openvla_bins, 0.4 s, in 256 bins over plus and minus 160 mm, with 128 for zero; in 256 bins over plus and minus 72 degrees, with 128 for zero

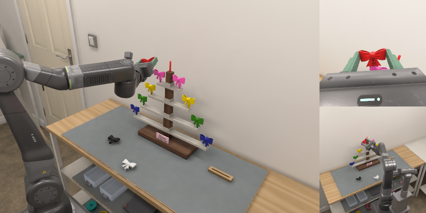R -52 -198 1038, 34 -55 77, 90 -6 -44, 64. Base. Camera 773, 2 -88 -48

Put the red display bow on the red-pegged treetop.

184 108 115 142 140 154 134 128 128 128
